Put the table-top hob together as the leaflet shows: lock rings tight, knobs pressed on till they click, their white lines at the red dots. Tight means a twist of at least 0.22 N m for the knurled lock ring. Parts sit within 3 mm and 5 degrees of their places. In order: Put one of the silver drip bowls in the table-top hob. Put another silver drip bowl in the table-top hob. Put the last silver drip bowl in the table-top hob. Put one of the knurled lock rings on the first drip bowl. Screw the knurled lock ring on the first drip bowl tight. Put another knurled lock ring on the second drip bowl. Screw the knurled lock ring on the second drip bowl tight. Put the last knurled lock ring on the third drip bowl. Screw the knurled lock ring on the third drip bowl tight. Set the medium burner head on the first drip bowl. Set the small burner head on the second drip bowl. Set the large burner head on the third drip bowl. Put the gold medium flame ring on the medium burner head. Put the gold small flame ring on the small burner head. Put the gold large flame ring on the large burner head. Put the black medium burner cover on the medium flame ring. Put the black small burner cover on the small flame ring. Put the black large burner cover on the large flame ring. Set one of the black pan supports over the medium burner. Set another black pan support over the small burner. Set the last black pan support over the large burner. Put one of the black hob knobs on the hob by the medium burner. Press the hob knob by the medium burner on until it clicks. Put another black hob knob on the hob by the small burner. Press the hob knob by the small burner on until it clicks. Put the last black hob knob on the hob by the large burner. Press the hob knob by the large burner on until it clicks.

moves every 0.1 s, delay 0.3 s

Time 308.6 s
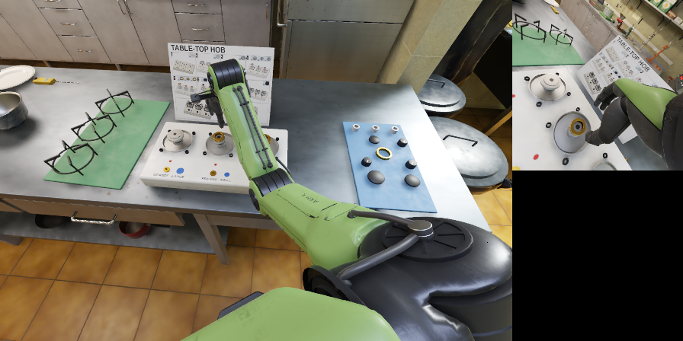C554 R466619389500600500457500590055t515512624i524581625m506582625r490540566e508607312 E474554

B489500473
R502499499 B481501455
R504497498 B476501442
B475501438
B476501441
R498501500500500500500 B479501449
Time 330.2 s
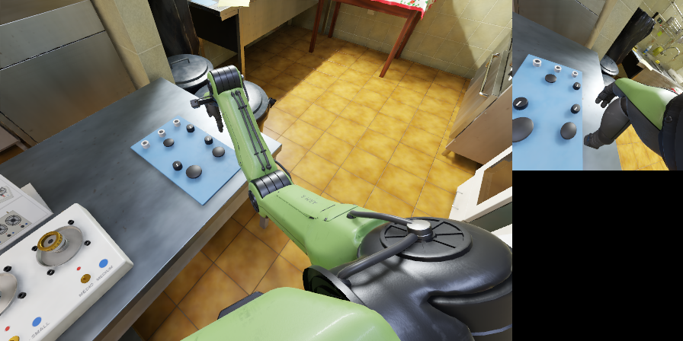C554 R463628389500600500454500589065t515508624i523588626m506587625r490540566e508609310 E474554

R500544499
R500534500
R500518500
R501506500
hold
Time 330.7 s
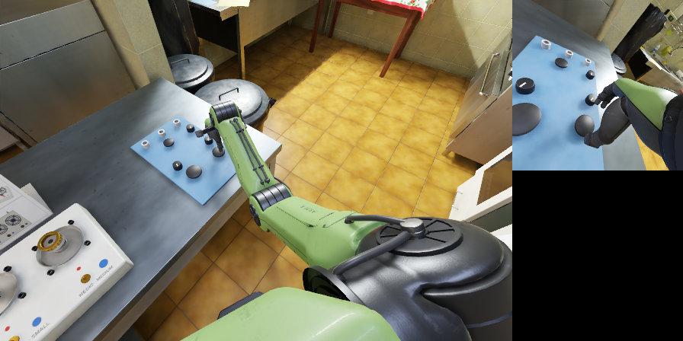C554 R461652389500600500452500588065t515507624i523587626m506587625r490540566e509614305 E474554

hold
hold
R500500500500500500500
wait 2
R499508500
R499516501
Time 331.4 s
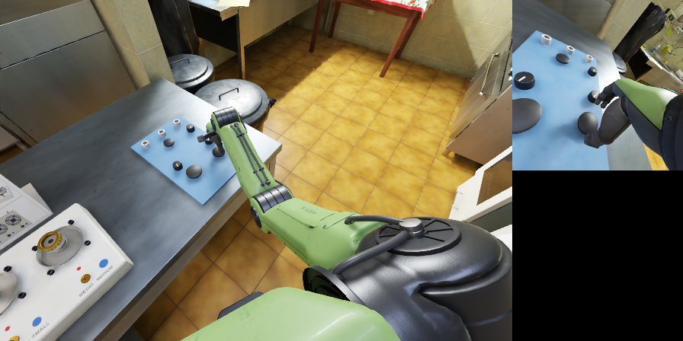C554 R461653389500600500452500588065t515507624i523587626m506587625r490540566e509614305 E474554

R499519500
R499517500
R500511500
hold
hold
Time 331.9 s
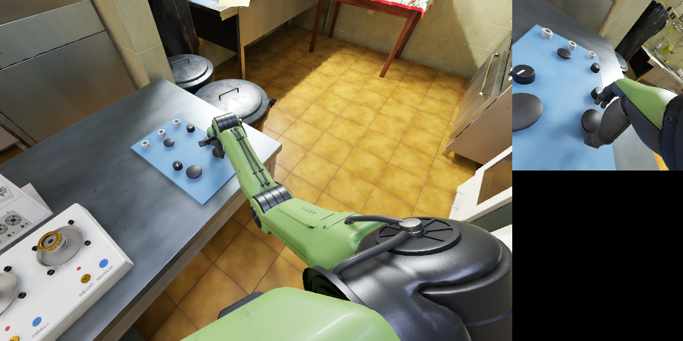C554 R461660389500600500452500588065t515507624i523587626m506587625r490540566e509614305 E474554

hold
Rt500508500i500492500m500492500
Rt500512500i500489500m500488500
Rt500512500i500489500m500488500
Rt500506500m500497500
Ri500499499m500499499r500500499
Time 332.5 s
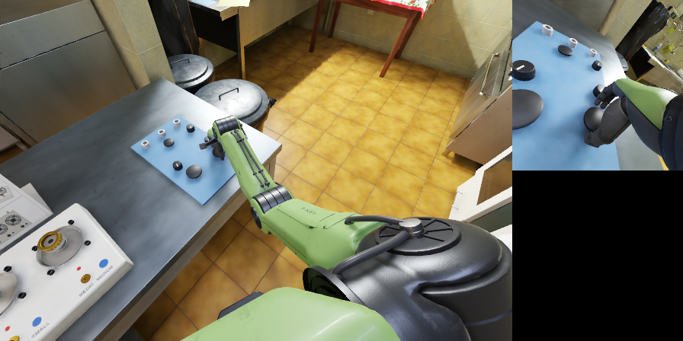C554 R461661389500600500452500588052t515513624i523580626m506580625r490540566e509614305 E474554

Rt500509498i500497499m500497498r500500497
Rt501513498i500495499m500494498
Rr500500497
R499494500t501513498i499491499m500492499r500500497
R499483500
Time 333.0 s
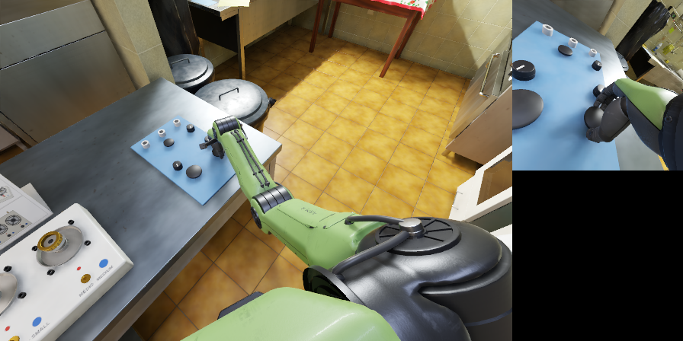C554 R461661389500600500452500588044t515518624i524577625m506577625r490540564e509614305 E474554

R499471500t501514498r500500497
R500461499
R500455500r500501497
R500454500
R499454500
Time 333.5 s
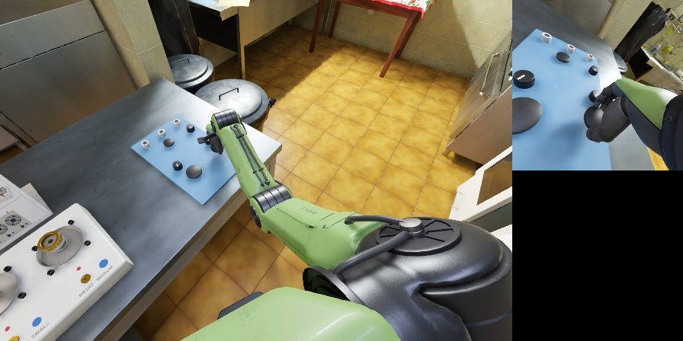C554 R461651389500600500452500588044t515517624i524576625m506576625r490540560e509614305 E474554

R499454500i499493499r500501498
R500455500
R500461500
R500473500
R500487500
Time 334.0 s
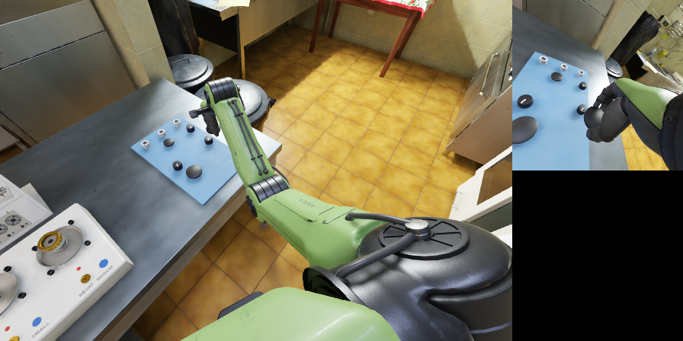C554 R461626389500600500452500588044t515517624i524576625m506576625r490542557e506608310 E474554

hold
hold
hold
B499500506
B498500516
B496500528
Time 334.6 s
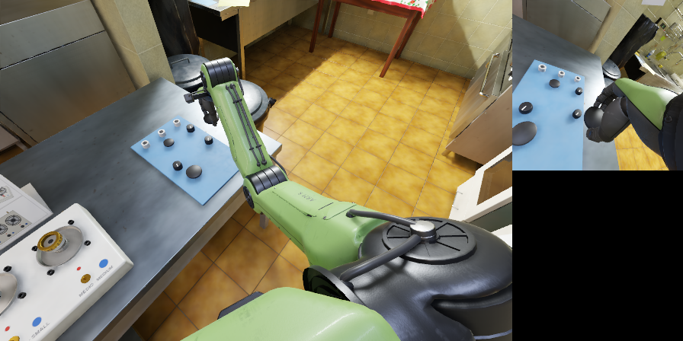C554 R461619389500600500452500588044t515517624i523576625m506576625r490542556e505605313 E474554

R498499499 B494500538
R498499499 B492500548
B491500557
R499499499 B490499565
B489499571
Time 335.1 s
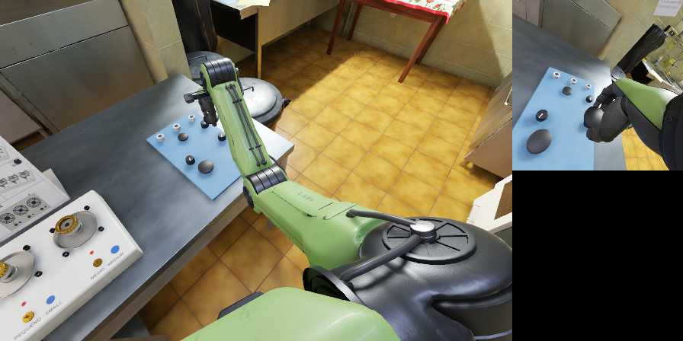C554 R460619389500600500452500588044t515517624i523576625m506576625r490542556e505605312 E474554

R499500499500499500500 B488499575
B487499578
R500499499 B487499580
B487499580
B488499577
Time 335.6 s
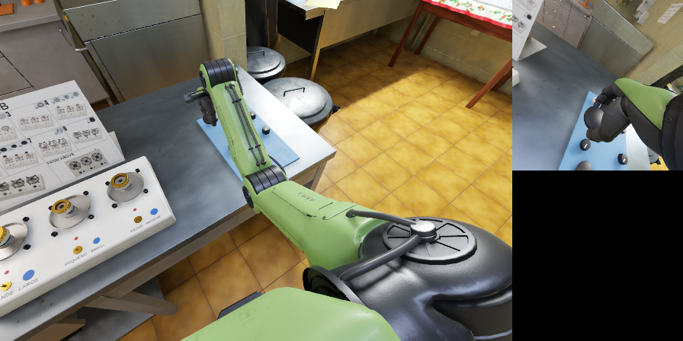C554 R460620389500600500451500587044t515517624i523576625m506576625r490542556e505605312 E474554

B489499573
B490499568
B491499562
B492499553
B493499544
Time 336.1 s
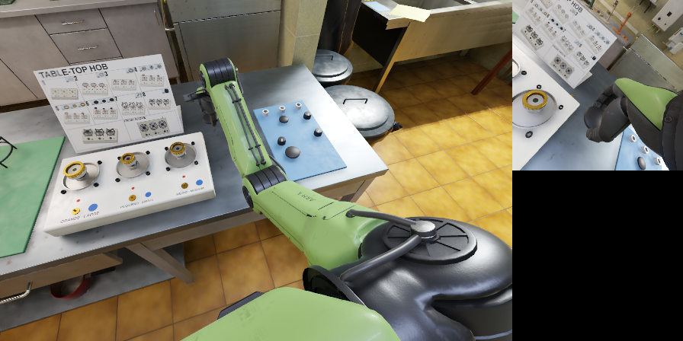C554 R460619389500600500451500587044t515517624i523576625m506576625r490542556e505605313 E474554

R501500500 B495500533
B497500522
R501500501 B498500511
R501500501500501500500
R501499500
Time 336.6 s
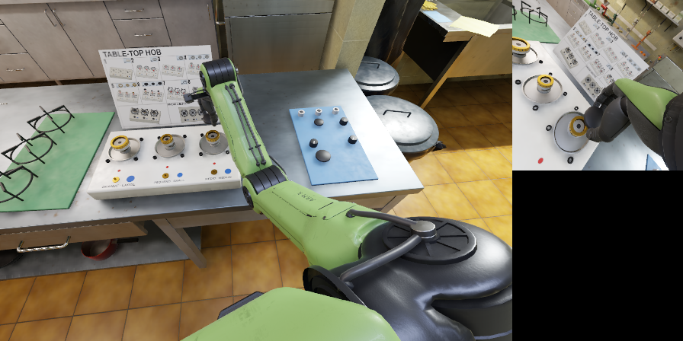C554 R460619389500600500451500587044t515517624i523576625m506576625r490542556e505605313 E474554

hold
R500499500500500500500
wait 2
R501513501
R502526503500501500500
R502534502
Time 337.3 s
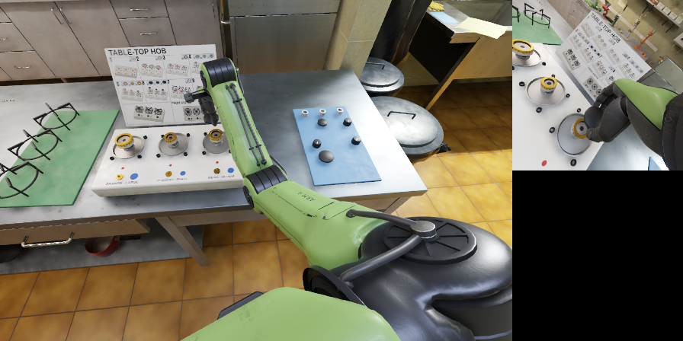C554 R461619389500600500452500588044t515517624i523576625m506576625r490542556e505605313 E474554

R501531502
R501520500
hold
hold
R500499500
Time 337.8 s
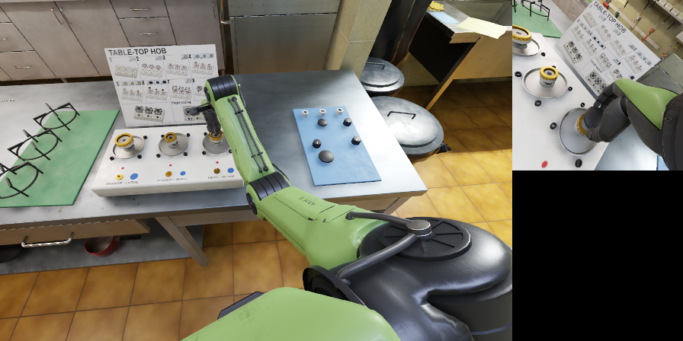C554 R461633390500600500453501588044t515517624i523576625m506576625r490542556e507609309 E474554

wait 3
R500500500
R500502500
R500504500
R500505500
R500505500
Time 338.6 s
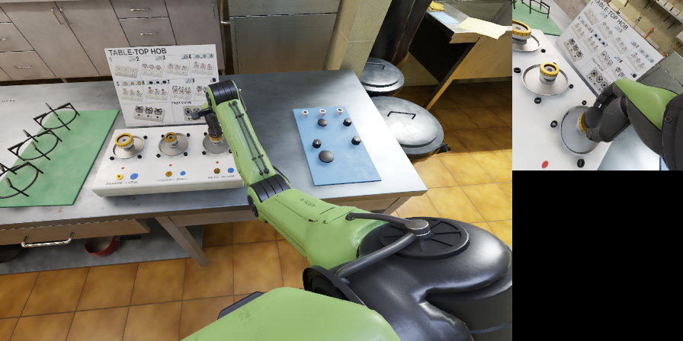C554 R461634390500600500453500588044t515517624i523576625m506576625r490542556e508610309 E474554

R500505500
R500505500
R500505500
R500504500
hold
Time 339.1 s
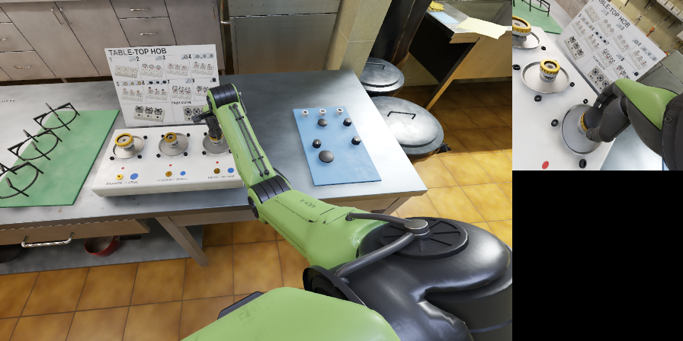C554 R461637390500600500453500588044t515517624i523576625m506576625r490542556e508610309 E474554

hold
Rt500507499i500496500m500497499
Rt500499500i500499500m500499500
Rt500498500i500502500m500501500
Rt500498500i500503500m500503500
Rt500497500i500504500m500504500
Rt500493500i500508500m500508500r500499502
Rm500507500r500499505
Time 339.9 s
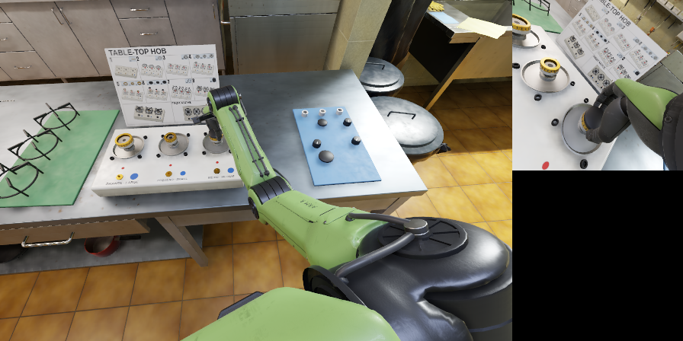C554 R461638390500600500453500588048t515515624i524578625m506577625r490542556e508610309 E474554

Rr500498506
Rr500499506
Rr500500505
R500495500r500500503
R500485500
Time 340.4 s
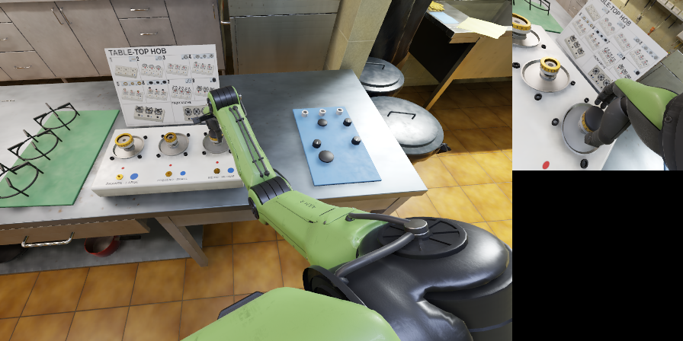C554 R461638390500600500453500588063t515508624i524586625m506585625r490540563e508611309 E474554

R500474500r500500501
R501466500500501501500
R504465502500502500500
R508470505500503500500
R508479505500503500500
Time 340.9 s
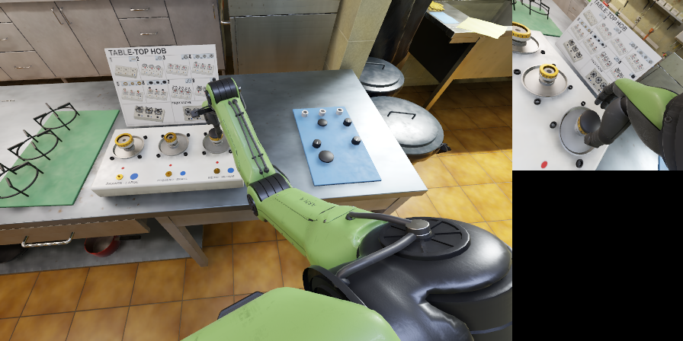C554 R461628390500600500453500588063t515508624i524586625m506585625r490540566e507608311 E474554

hold
R501498501
hold
hold
B502500497
